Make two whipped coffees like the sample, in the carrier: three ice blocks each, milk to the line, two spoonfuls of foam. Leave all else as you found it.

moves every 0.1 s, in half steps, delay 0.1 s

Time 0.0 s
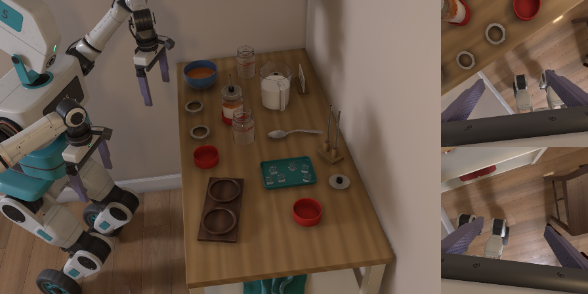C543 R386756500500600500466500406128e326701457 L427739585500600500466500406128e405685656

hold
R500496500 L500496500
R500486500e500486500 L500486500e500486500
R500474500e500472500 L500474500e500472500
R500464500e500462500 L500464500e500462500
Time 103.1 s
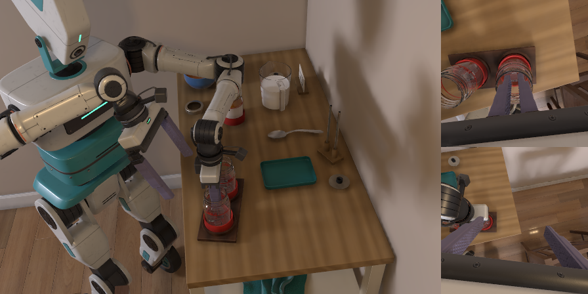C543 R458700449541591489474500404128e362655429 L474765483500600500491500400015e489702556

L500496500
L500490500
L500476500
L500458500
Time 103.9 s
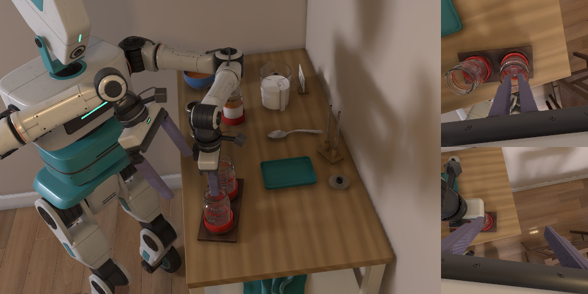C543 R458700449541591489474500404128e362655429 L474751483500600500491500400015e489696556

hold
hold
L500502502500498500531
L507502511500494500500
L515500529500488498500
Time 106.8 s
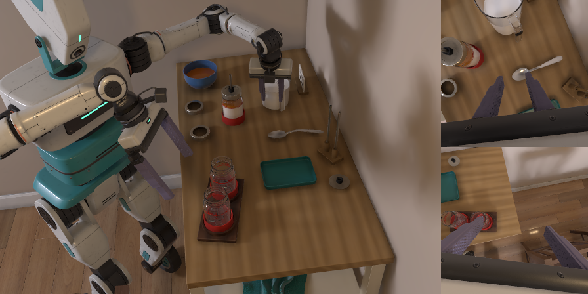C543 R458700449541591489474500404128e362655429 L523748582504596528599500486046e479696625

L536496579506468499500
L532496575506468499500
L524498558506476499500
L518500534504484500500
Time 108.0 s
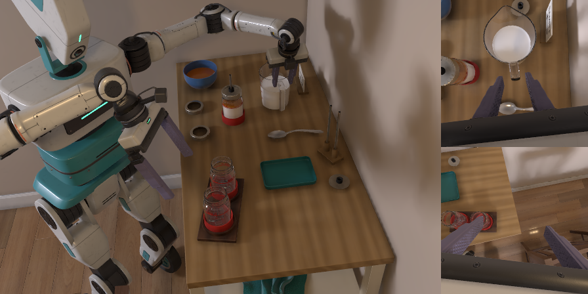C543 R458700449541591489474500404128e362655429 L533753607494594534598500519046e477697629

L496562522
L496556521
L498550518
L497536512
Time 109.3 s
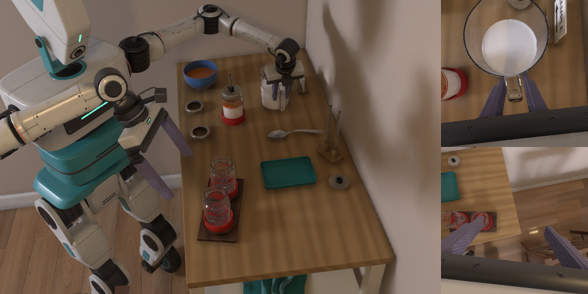C543 R458700449541591489474500404128e362655429 L532773614494594534598499518023e474699632

hold
hold
hold
hold
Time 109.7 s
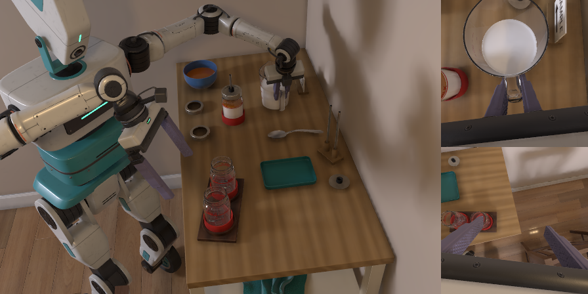C543 R458700449541591489474500404128e362655429 L532773614494594534598499518022e474699632

R499512512500496500500 L500490500
R497528526500492500500 L500478498
R492548543500486500500 L499464488498498500500
R490566559500482500500 L494454477500494502500
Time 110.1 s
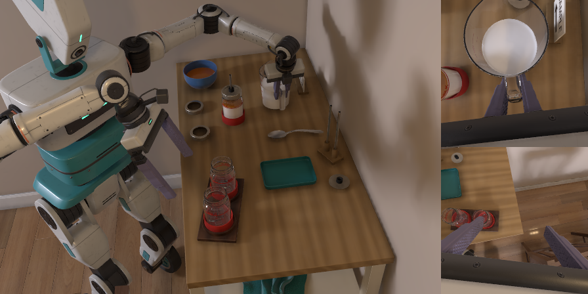C543 R458705453541591490478500403128e363655429 L532771614494595532598500518022e473699633

R491574567500480500500 L492452459500490500500
R489576569502478500500e516518496 L491464449498488498500
R489576569502478500500 L490472443496486498500
R489576569500478500500 L489474437494484499500e516494482
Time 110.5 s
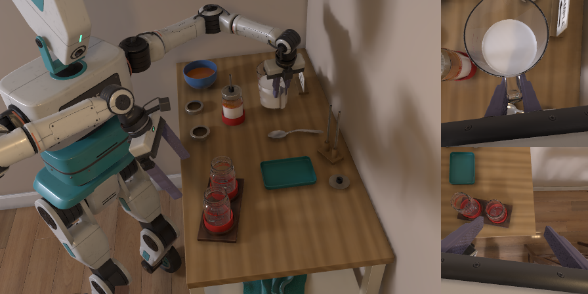C543 R456721468542591497493500400128e365660427 L530763604492596527596500527022e475698631

R489576571500478500500 L488472425494480497500e518492478
R489576571502478500500 L485470411491478495500e523494471
R489576567502478500500 L482470403491476495500e523496468
R488570564502480500500 L484468403491476495500e524496463
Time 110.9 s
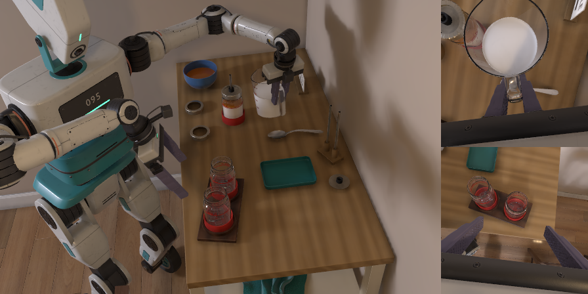C543 R454738484542591504510500401128e372664428 L528758586492598518591500542022e478697627

R491552549500486500500 L486466403491476495500e522492462
R495532533500490500500 L486466403491476493500
R496516517 L484466403491476493500
L484466403491476493500
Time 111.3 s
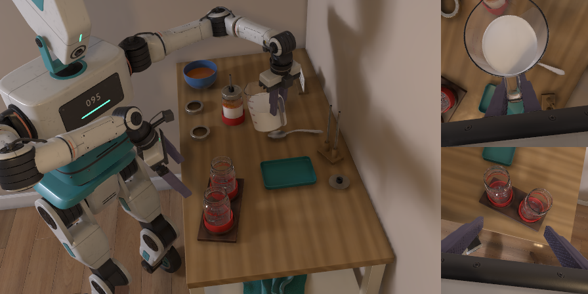C543 R453748493541591508520500402128e379669430 L525752565495600507581500559022e483696620

L486466403491476493500
L486468405493476493500
L486468405493476491500
L486466405493476491500
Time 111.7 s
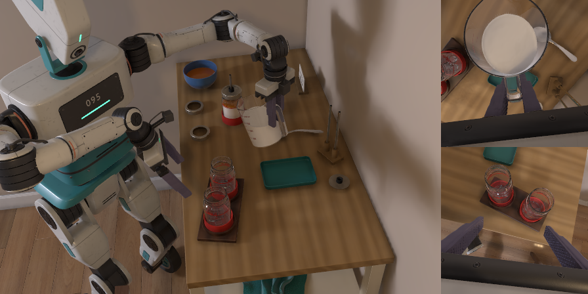C543 R453749494541591509520500402128e380669430 L522746543501600499568500573022e487695610

L486466405493474491500e518478438
L488466407493474491500
L489466413495476490500
L488468419495478492500
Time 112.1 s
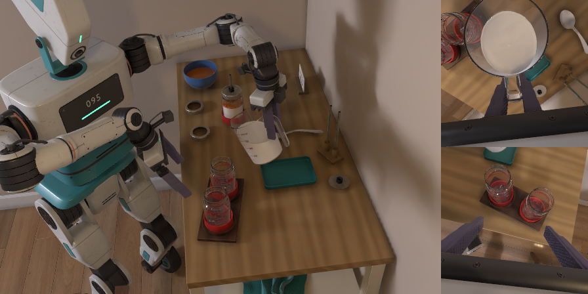C543 R453749494541591509520500402128e380669430 L519740522511599494553499585022e491691598

L489476431495482492500
L492482441497486494500
L493494448497486494500
L491506453497486494500
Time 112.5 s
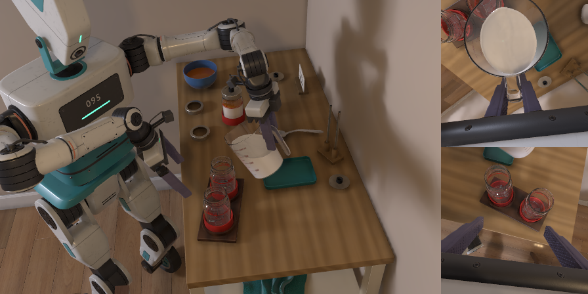C543 R453749493541591509520500402128e380669430 L518736507518598493540499592022e493689585

L492524465498490498500
L496536478500496500500
L497534492
L498520498500500502500
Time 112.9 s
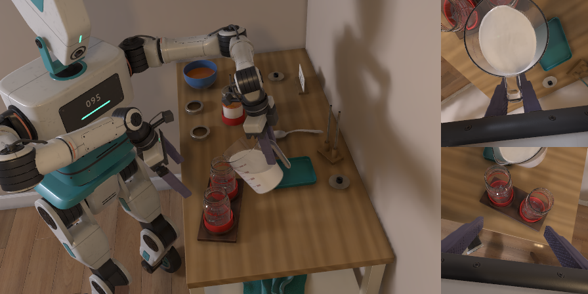C543 R453749493541591509520500402128e380669430 L517743500522597493534499594022e493691578

L496506502
hold
hold
hold
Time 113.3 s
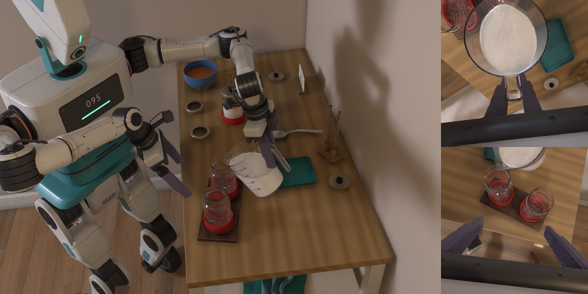C543 R453749493541591509520500402128e380669430 L517745500522597493534500594022e493692578

hold
hold
hold
hold
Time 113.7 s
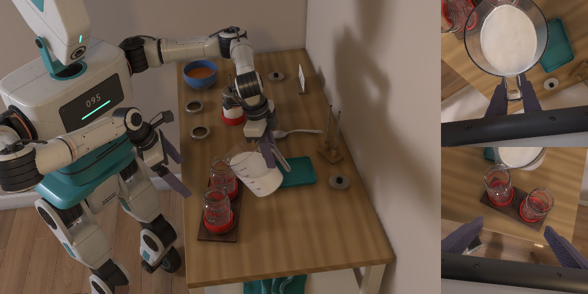C543 R453749493541591509520500402128e380669430 L517745500522597493534499594022e493692578

L494484501497500492500
L490474503494500483500
L488472505492500481500
L490474505494500481500
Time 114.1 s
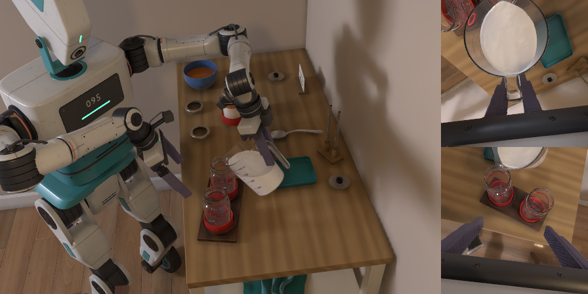C543 R453749493541591509520500402128e380669430 L516742500531594489534500594022e493691581

L490476505494500481500
L490478503494500483500
L492484503495500488500
L494490501497500494500
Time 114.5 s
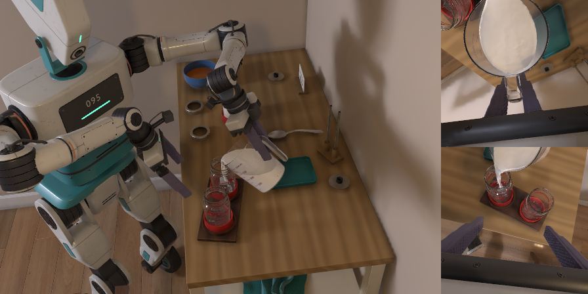C543 R453749494541591509520500402128e380669430 L514738501544588485534499594022e493690585

L496494500500500496500
L496494500500500496500
L496494500
L498494502498500496500
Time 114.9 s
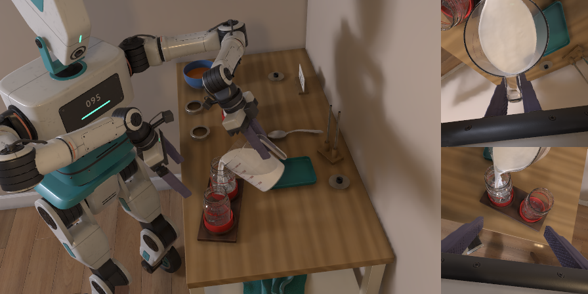C543 R453749493541591509520500402128e380669430 L513737501547587484534499594022e493690585

L496492502
L496492500498500496500
L498492500500500496500
L498492500
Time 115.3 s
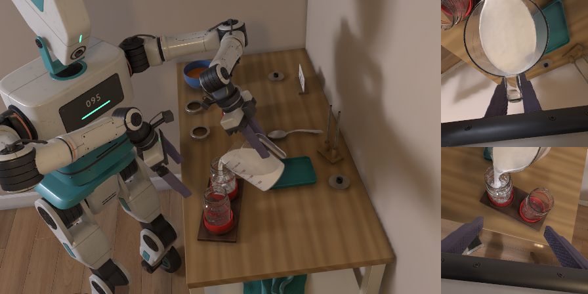C543 R453749494541591509520500402128e380669430 L513736501549586483534499594022e493690586

L496492500498500498500
L496492500498500498500
L496492502500500498500
L496492502500500498500
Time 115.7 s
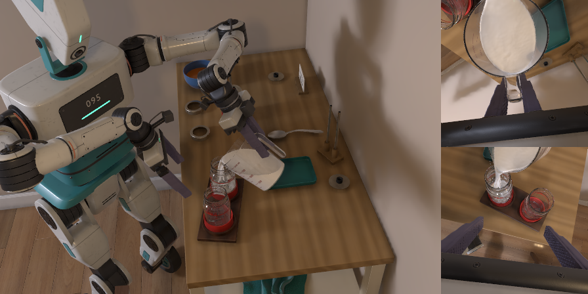C543 R453749494541591509520500402128e380669430 L513736501551584482534500594022e493690586

L496490500500500496500
hold
L496492500500500498500
L496492502498500498500
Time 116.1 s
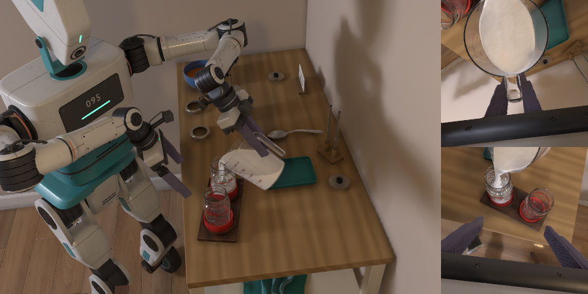C543 R453749493541591509520500402128e380669430 L512735501553583482534499594022e493690586

L498492502498500498500
L498492502500500498500
L496494500500500498500
L494494501500500498500
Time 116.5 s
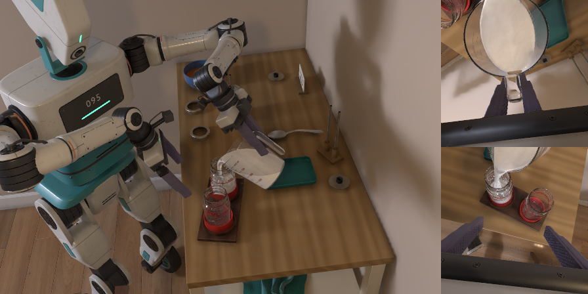C543 R453749494541591509520500402128e380669430 L512734502554582481534499594022e493690587

L496492502500500496500
hold
L496494502498500498500
L496492500
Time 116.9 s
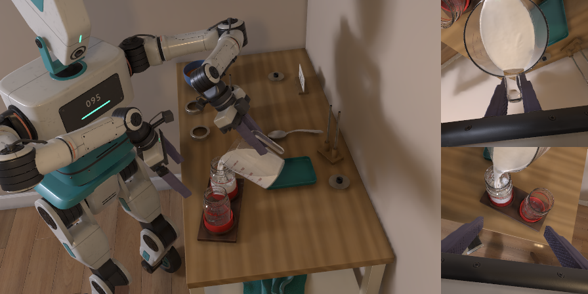C543 R453749493541591509520500402128e380669430 L512733502556580480534499594022e493689587

L496492500500500498500
L496492500500498496500
hold
hold
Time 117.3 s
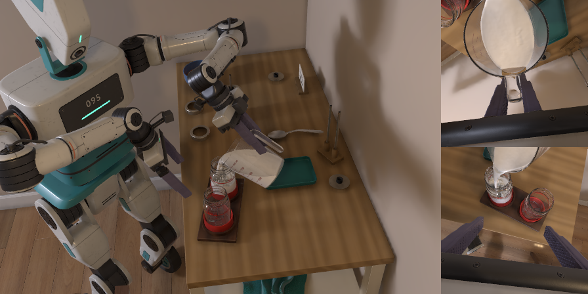C543 R453749493541591509520500402128e380669430 L511732502558579480533499594022e493689587

hold
hold
hold
hold
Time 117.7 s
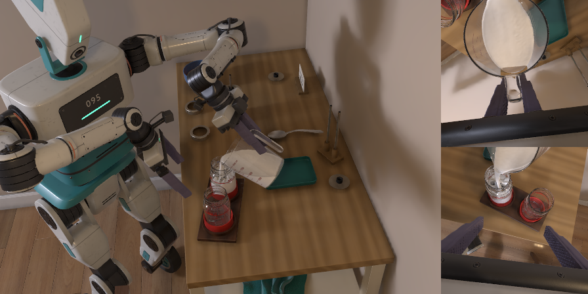C543 R453749493541591509520500402128e380669430 L511732502558579480533499594022e493689587

hold
L498498500
L504506500503500508500
L510518497506502519500
